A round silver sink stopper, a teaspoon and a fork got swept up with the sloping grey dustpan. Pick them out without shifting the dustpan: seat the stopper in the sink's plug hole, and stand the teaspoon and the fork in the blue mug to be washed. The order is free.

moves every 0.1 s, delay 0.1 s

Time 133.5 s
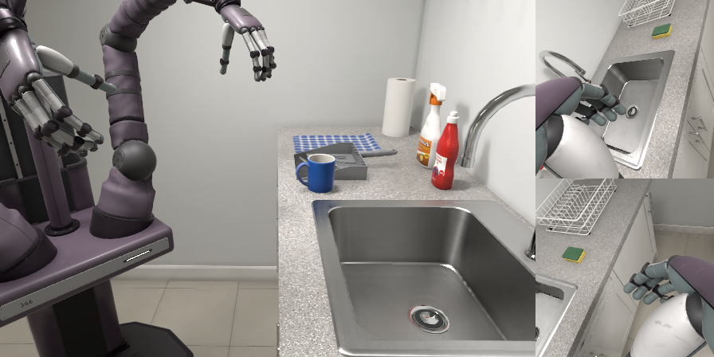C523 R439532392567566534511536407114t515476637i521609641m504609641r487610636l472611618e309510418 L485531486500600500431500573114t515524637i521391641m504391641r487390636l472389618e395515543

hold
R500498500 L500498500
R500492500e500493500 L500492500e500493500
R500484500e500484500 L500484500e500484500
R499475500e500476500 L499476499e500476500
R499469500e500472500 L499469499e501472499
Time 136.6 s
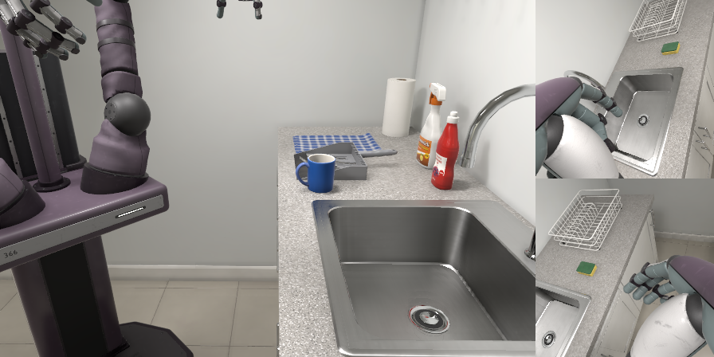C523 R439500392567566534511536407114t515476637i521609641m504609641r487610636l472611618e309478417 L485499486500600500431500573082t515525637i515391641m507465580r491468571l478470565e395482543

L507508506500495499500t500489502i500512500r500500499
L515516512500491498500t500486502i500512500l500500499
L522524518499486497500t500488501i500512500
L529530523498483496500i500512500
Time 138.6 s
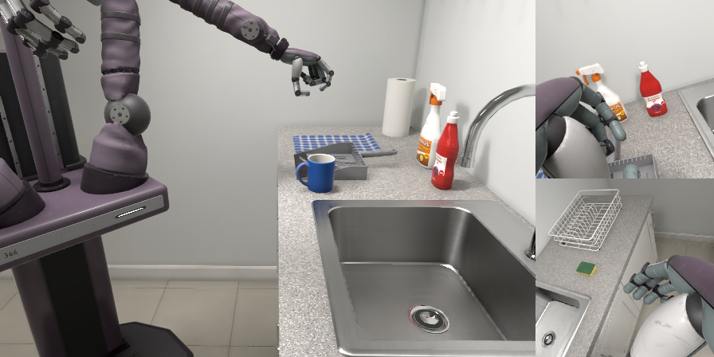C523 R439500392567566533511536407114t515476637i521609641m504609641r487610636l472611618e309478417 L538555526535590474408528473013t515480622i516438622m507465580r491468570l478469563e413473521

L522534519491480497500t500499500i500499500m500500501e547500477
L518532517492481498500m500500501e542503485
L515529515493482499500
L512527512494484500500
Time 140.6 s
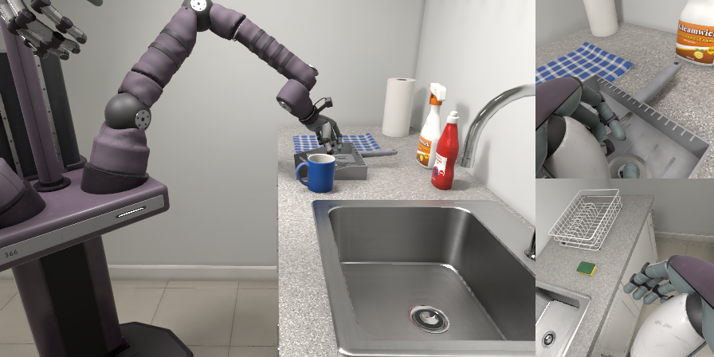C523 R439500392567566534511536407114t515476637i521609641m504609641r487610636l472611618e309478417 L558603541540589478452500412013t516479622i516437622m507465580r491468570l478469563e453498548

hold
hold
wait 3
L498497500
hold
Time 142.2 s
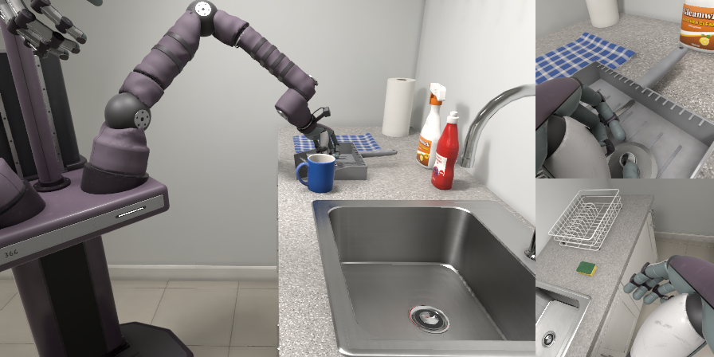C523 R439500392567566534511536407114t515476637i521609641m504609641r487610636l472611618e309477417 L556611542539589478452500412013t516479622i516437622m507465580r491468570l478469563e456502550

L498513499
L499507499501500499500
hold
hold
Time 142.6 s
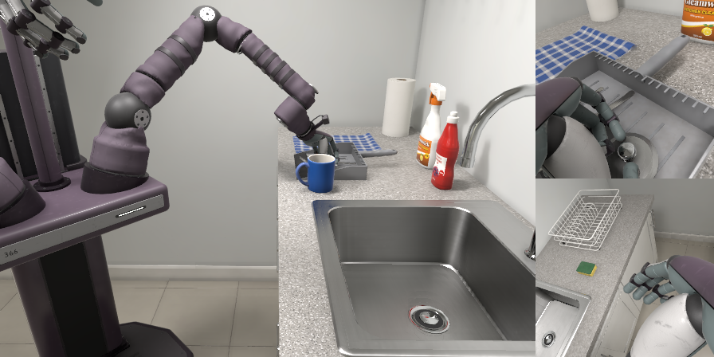C523 R439500392567566534511536407114t515476637i521609641m504609641r487610636l472611618e309477417 L556615542540589478452500412013t516479622i516437622m507465580r491468570l478469563e457505552

L499499500
hold
Lt501495500i501505500
hold
Li500505500
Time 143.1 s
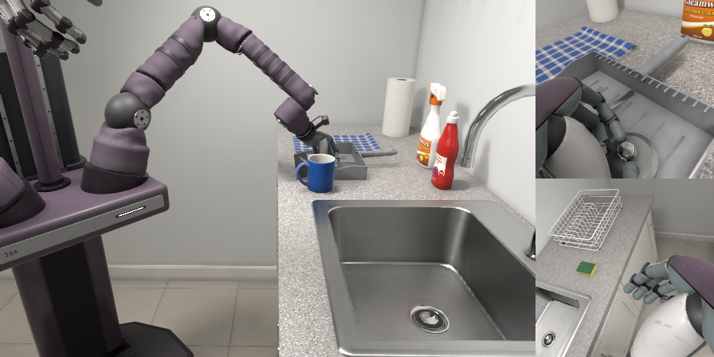C523 R439500392567566534511536407114t515476637i521609641m504609641r487610636l472611618e309477417 L556615542540589479452501412008t516475622i517441623m507465580r491468570l478469563e457505552

Lt500498500i500505500
Lt500502499i500501499
Lt500498498i501504497m500500497r500499498l500499498
Lt500494498i501507496m500500496r500500496l500500497
Lt500492498i501508497m500500496r500500496l500500497
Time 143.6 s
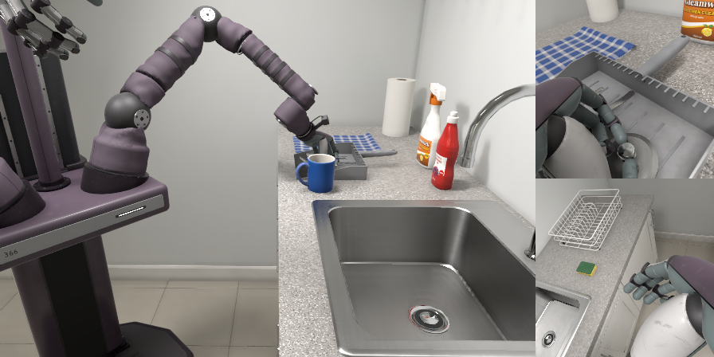C523 R439500392567566534511536407114t515476637i521609641m504609641r487610636l472611618e309477417 L556615542540589479452501412006t516475621i517443622m507465578r491467569l478468562e457505552

Lt500492498i501509497m500500496r500500496l500500497
Lt501491498m500500496r500499496l500499497
Lm500500496l500499497
Li502509496m500500496r500499497l500499497
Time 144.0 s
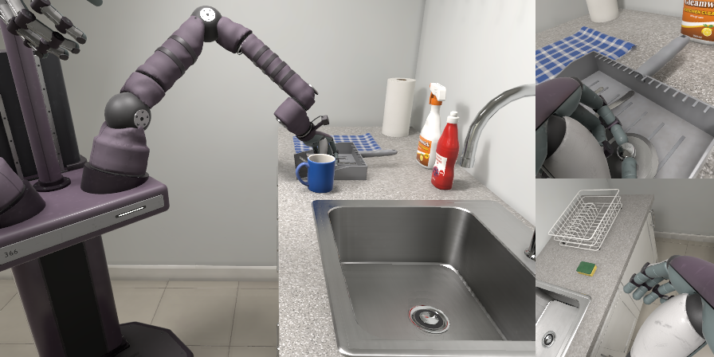C523 R439500392567566534511536407114t515476637i521609641m504609641r487610636l472611618e309477417 L556615542540589479452501412004t516474621i516444622m507465573r491467563l478468557e457505552

Lm500500496r500499497l500499497
hold
L499497499m500499497r500499497l500499498
L499487498500501500500
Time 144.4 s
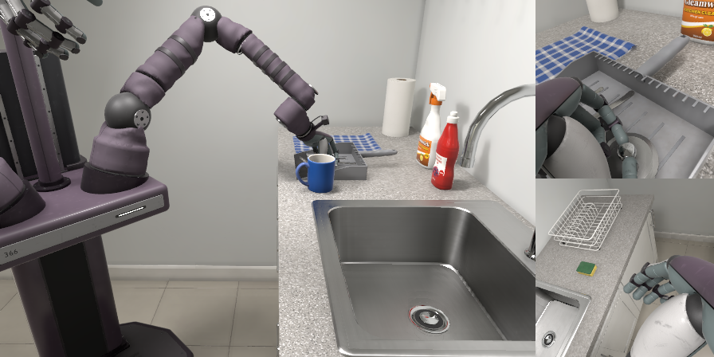C523 R439500392567566534511536407114t515476637i521609641m504609641r487610636l472611618e309477417 L556615542540589479452501412004t516474622i517444622m507465569r491466560l478466554e457505552

L500474496500502500500m500498498r500498498l499499498
L500459495500503500500
L501449492500504500500e479470481
L503442484499506500500e477469479
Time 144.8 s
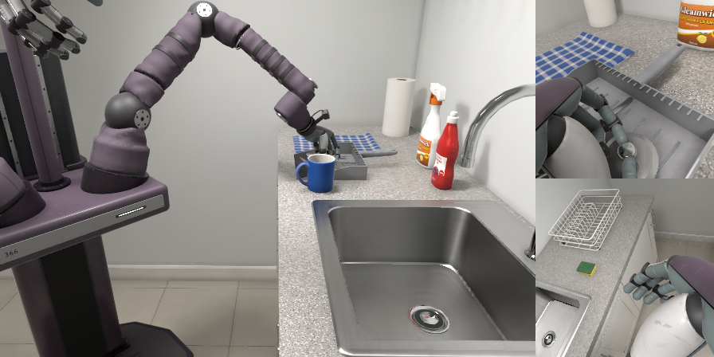C523 R439500392567566534511536407114t515476637i521609641m504609641r487610636l472611618e309477417 L556607541540589478450501413005t516474622i517444622m507463566r491464558l477465552e453498547

L505441474499508501500
L508450460499511501500
L511462447500513500500
L513479437500514500500
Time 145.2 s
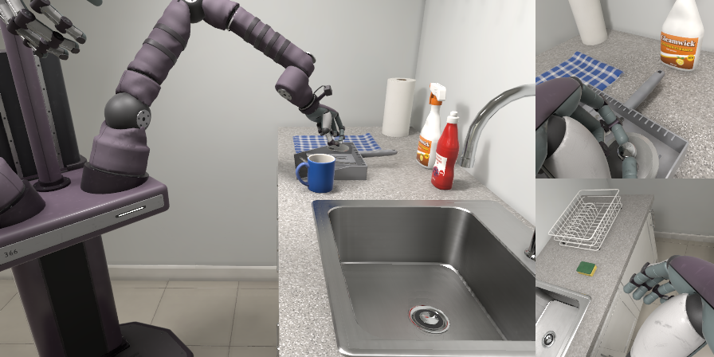C523 R439500392567566534511536407114t515476637i521609641m504609641r487610636l472611618e309477417 L558589532537589474443500418005t516474622i517444622m507463566r491464558l477465552e448490541

L514491432500514500500
L514499430499514500500
L514501430499514499500e526521505
L514502430499515499500
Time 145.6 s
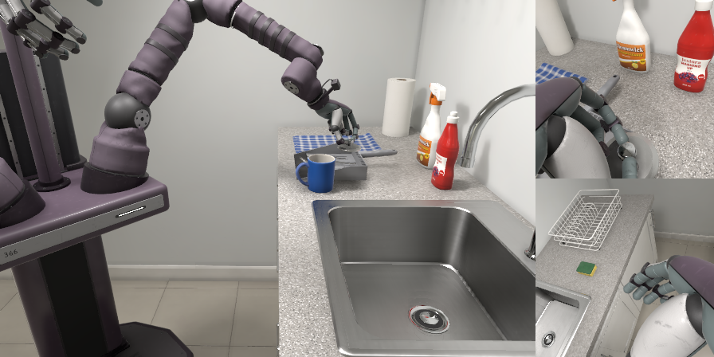C523 R439500392567566534511536407114t515476637i521609641m504609641r487610636l472611618e309477417 L562586510532589469431499428005t516474622i517444622m507463566r491464558l477465552e454494541

L513503430500515499500
L514503430500514500500
L514504430500514500500
L515507430500513500500
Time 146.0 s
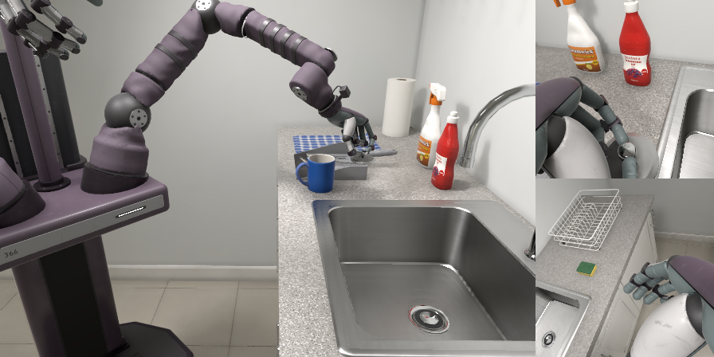C523 R439500392567566534511536407114t515476637i521609641m504609641r487610636l472611618e309477417 L566588490528589464421500439005t516474622i517444622m507463566r491464558l477465552e462500541

L515511431500513499500
L516518433500512499500e540537481
L517524436500512499500
L518533441500510500500
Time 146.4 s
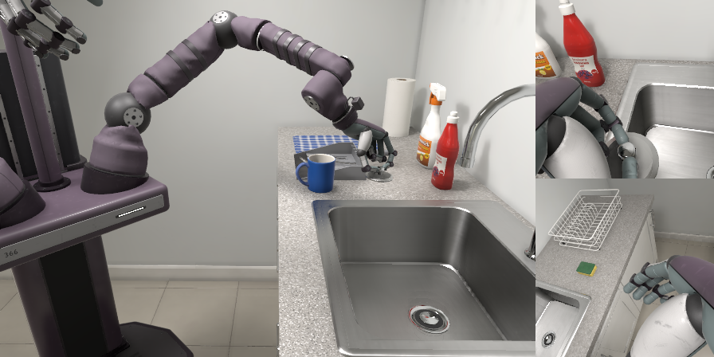C523 R439500392567566533511536407114t515476637i521609641m504609641r487610636l472611618e309477417 L572592465521589460412499452005t516474622i517444622m507463566r491464558l477465552e477514534

L518539446499509500500
L519546451499507499500
L519551457499506499500
L519556462500504499500
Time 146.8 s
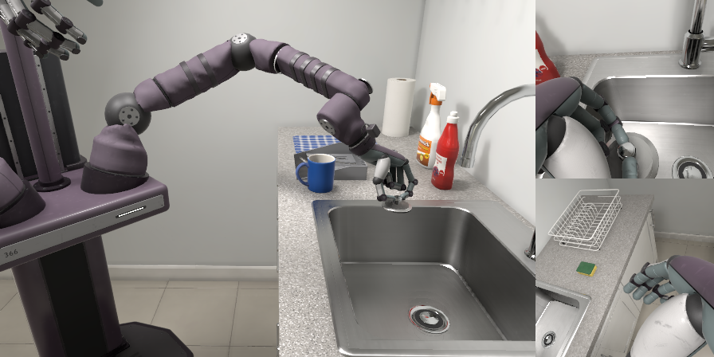C523 R439500392567566533511536407114t515476637i521609641m504609641r487610636l472611618e309477418 L578605447516589458408499462005t516474622i517444622m507463566r491464558l477465552e489528524

L519558465500504499500e523552467
L519559467500503499500e520554465
L519558469500503499500e516554464
L518555471e512551462
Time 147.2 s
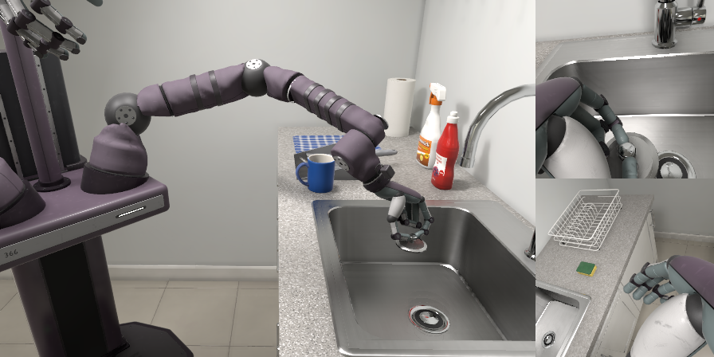C523 R439500392567566533511536407114t515476637i521609641m504609641r487610636l472611618e309477418 L585624435514589457406499466005t516474622i517444622m507463566r491464558l477465552e495545513

L516551473500502499500e507549464
L514545476500502499500
L513540479
L511533483499501499500
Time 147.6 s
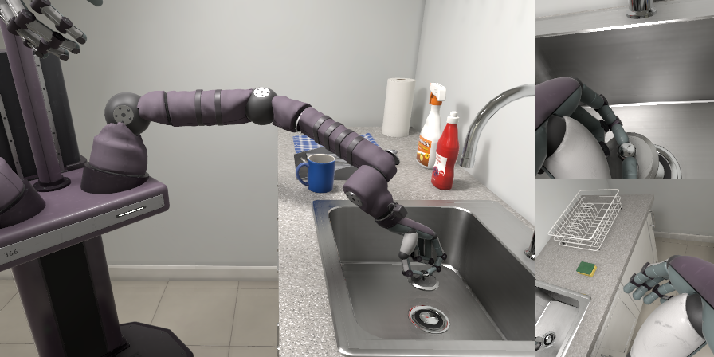C523 R439500392567566533511536407114t515476637i521609641m504609641r487610636l472611618e309477418 L590641426513589457405499469005t516474622i517444622m507463566r491464558l477465552e497560502

L509527486499501499500
L506517492
hold
L501501499500500499500
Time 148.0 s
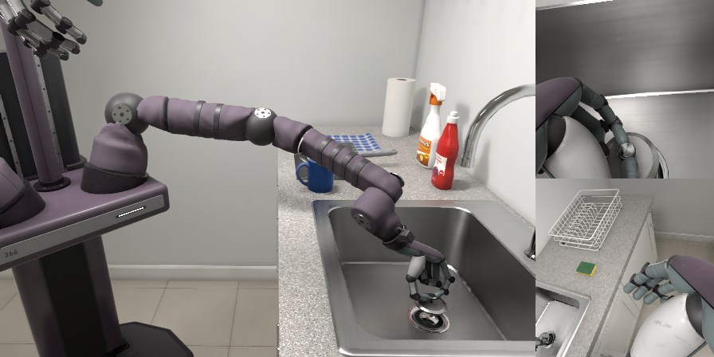C523 R439500392567566534511536407114t515476637i521609641m504609641r487610636l472611618e309477418 L593650421513589456404499470005t516474622i517444622m507463566r491464558l477465552e497568495

hold
hold
hold
L499500501
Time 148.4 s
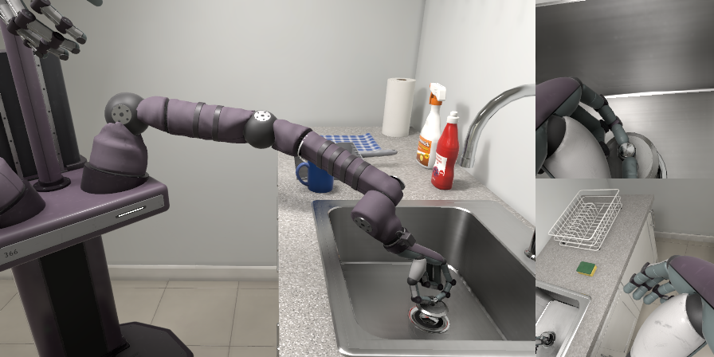C523 R439500392567566534511536407114t515476637i521609641m504609641r487610636l472611618e309477418 L593650421513589456404500470005t516474622i517444622m507463566r491464558l477465552e497568495

L499502501
L498504501
L498506501
L498506501
L498506501
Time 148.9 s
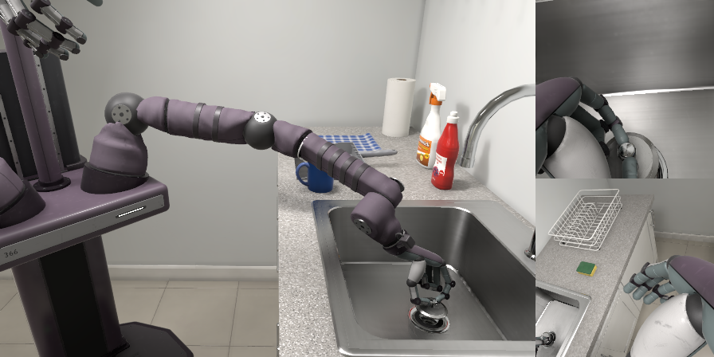C523 R439500392567566534511536407114t515476637i521609641m504609641r487610636l472611618e309477418 L593652422513589456405499470005t516474622i517444622m507463566r491464558l477465552e497570495

L498505501
L498505501
L498506501
L498506501
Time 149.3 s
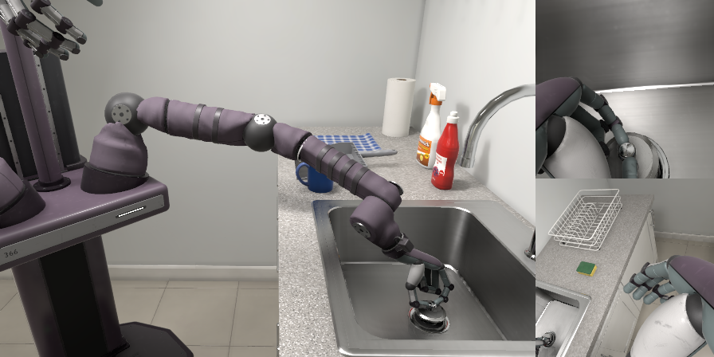C523 R439500392567566534511536407114t515476637i521609641m504609641r487610636l472611618e309477418 L593654422513589456405500470005t516474622i517444622m507463566r491464558l477465552e496571494

L498506500
L499506500
L499505500
L499504500
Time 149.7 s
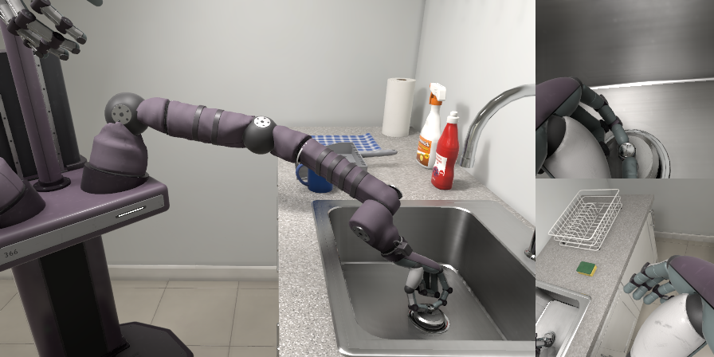C523 R439500392567566534511536407114t515476637i521609641m504609641r487610636l472611618e309477418 L593657422513589456404499470005t516474622i517444622m507463566r491464558l477465552e496573494

L499502500
L499502500
hold
L499501500t502491496i501509496l500499500
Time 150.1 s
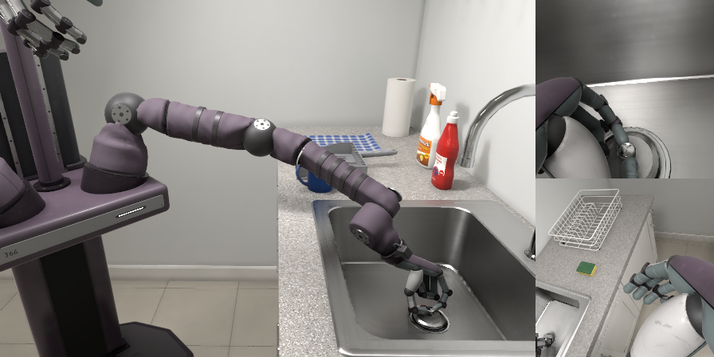C523 R439500392567566534511536407114t515476637i521609641m504609641r487610636l472611618e309477418 L593658422513589456404500470005t516474622i517444622m507463566r491464558l477465552e496574493

hold
L499501500
hold
L498501501
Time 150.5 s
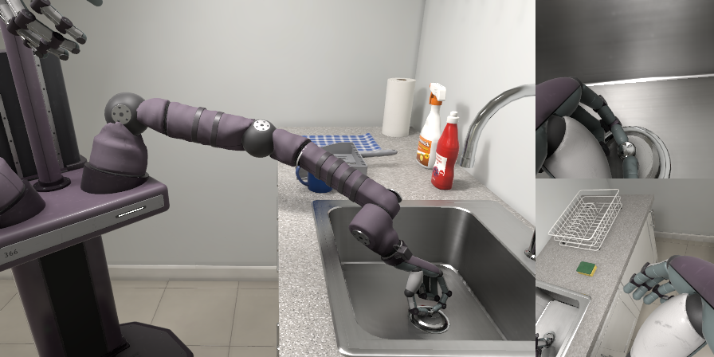C523 R439500392567566534511536407114t515476637i521609641m504609641r487610636l472611618e309477418 L593659422513589456404500470005t518473621i516444622m507463566r491464558l477464552e496574493

L498501501
L499498500
L499498500t500492497
hold
hold
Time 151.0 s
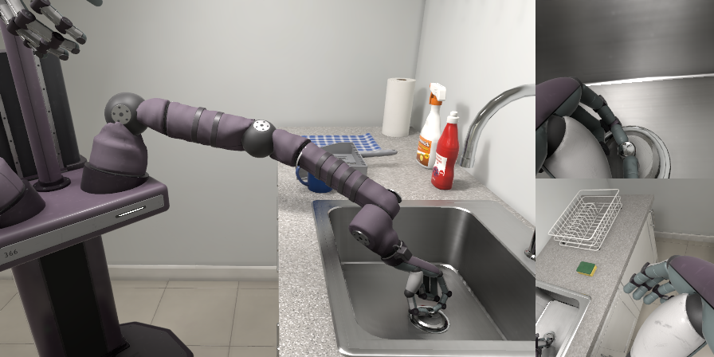C523 R439500392567566534511536407114t515476637i521609641m504609641r487610636l472611618e309477418 L593659422513589456404500470005t518473621i516444622m507463566r491464558l477464552e496574493

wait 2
Lt500492497
L498499501t500496499i501504499
Lt500501500i500500501
Lt500503500i500498500
Lt499504499i499496499
Lt499505500i499494499m500501504r500502503l500502503
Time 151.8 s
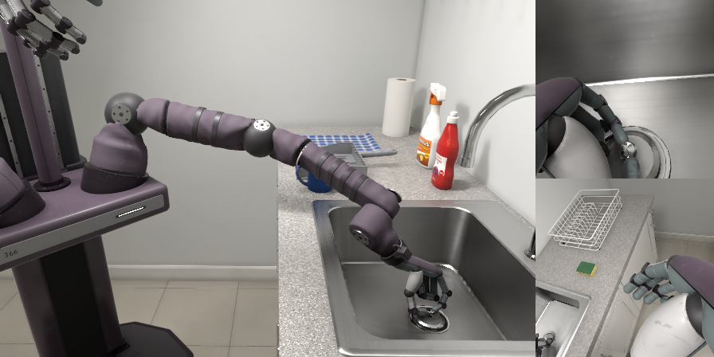C523 R439500392567566534511536407114t515476637i521609641m504609641r487610636l472611618e309477418 L593659422513589456405500470008t517476622i516442623m507463566r491464558l477464552e496574493

Lm500502508r500503507l500502505
Lt499501500m500502509r500504508l500502505
Lt499500500m500500508r500501507l501501506
Lm500500505r500501505l501501505
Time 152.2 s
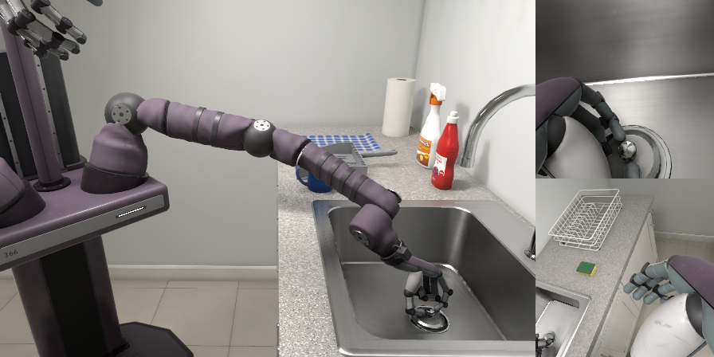C523 R439500392567566534511536407114t515476637i521609641m504609641r487610636l472611618e309477418 L593659422513589456405500470014t516479622i516436622m507465575r491468565l477467557e496574493

Li500501500m500500504l501501504
Lr500500502l500501502
hold
Lr500500501
hold
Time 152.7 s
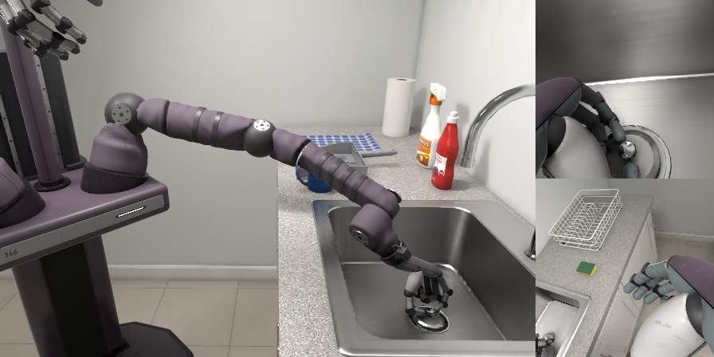C523 R439500392567566534511536407114t515476637i521609641m504609641r487610636l472611618e309477418 L593659422513589456405500470013t516479622i516437622m507465580r491468570l478468562e496574493

L499496500
L497485501
L494471502500499500500
L490457507501498500500
L486447513501497501500
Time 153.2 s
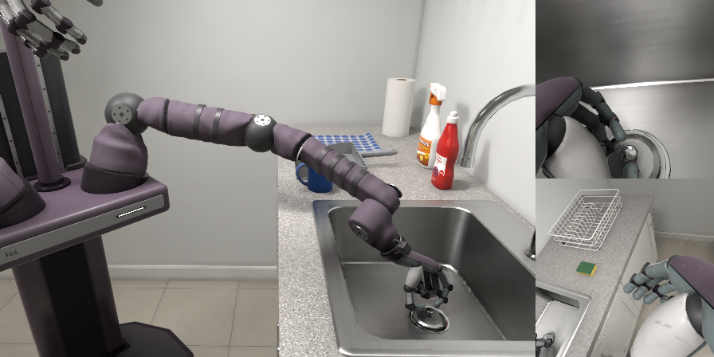C523 R439500392567566534511536407114t515476637i521609641m504609641r487610636l472611618e309477418 L592652423514589456405500469013t516479622i516437622m507465580r491468570l478468562e497567496

L482440521501496501500
L480436527501495502500
L478434529502495502500
L477433530502494502500e489446536
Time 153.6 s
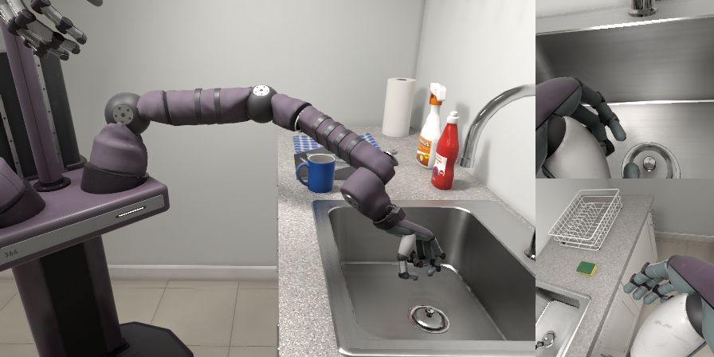C523 R439500392567566534511536407114t515476637i521609641m504609641r487610636l472611618e309477418 L586633430515589458407499464013t516479622i516437622m507465580r491468570l478468562e497549508

L476433531502494502500e485447534
L476433531502494502500
L477433532502494503500
L477434534502493503500
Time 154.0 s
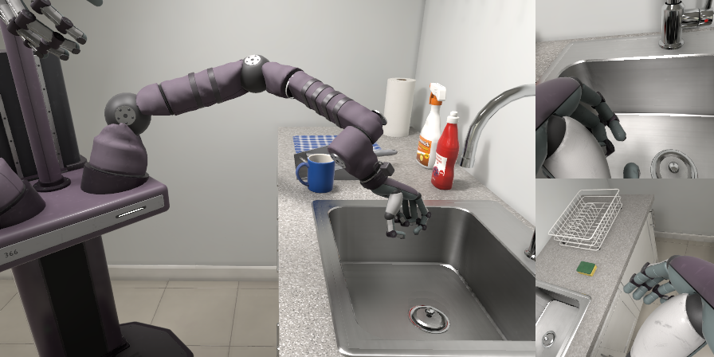C523 R439500392567566534511536407114t515476637i521609641m504609641r487610636l472611618e309478417 L579612440517590461409499458013t516479622i516437622m507465580r491468570l478468562e491531518

L477438539502491503500
L478443545502489504500
L480451553503486504500
L483459560503483505500e471465522
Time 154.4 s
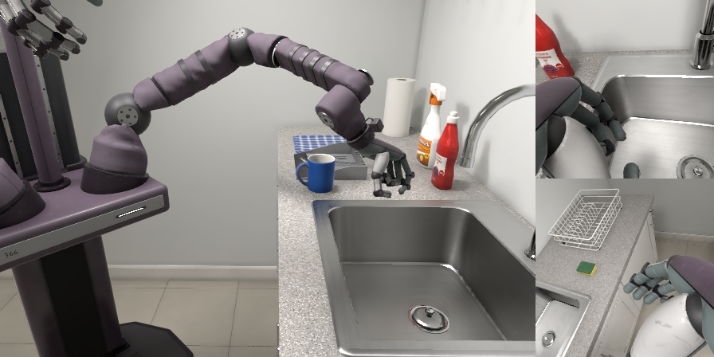C523 R439500392567566534511536407114t515476637i521609641m504609641r487610636l472611618e309477417 L573593454518592465415497447013t516479622i516437622m507465580r491468570l478468562e482516526

L485470565504481506500
L488479570504479506500
L490487572505478506500
L492492574505478506500
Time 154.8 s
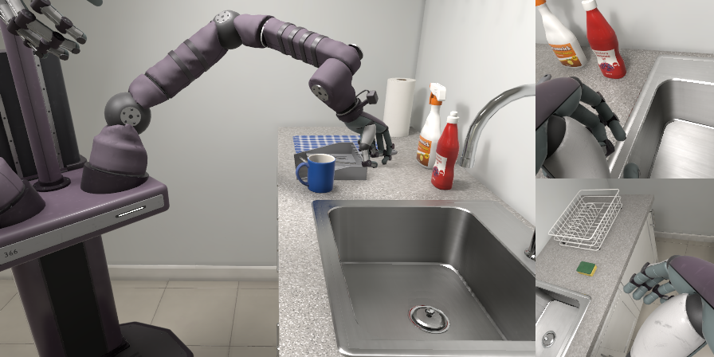C523 R439500392567566534511536407114t515476637i521609641m504609641r487610636l472611618e309477417 L569586476520594473429495430013t516479622i516437622m507465580r491468570l478468562e473507532

L492495573505477506500
L493495573505477506500
L493496574505477506500
L493496574505477506500e494500511
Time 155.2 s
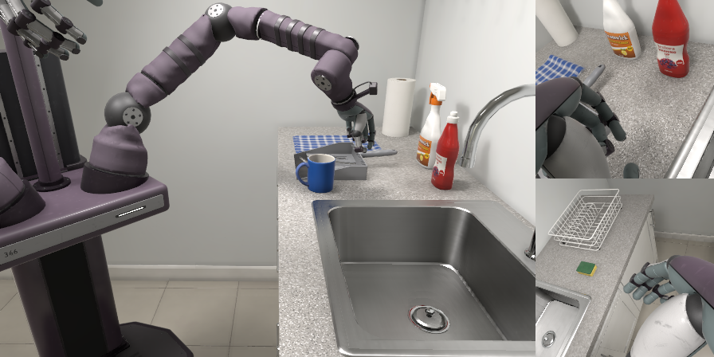C523 R439500392567566534511536407114t515476637i521609641m504609641r487610636l472611618e309477417 L568585501519597483449495414013t516479622i516437622m507465580r491468570l478468562e469503535

L493497574505477506500
L493496574505477506500
L493496574505477506500
L493497573505477506500
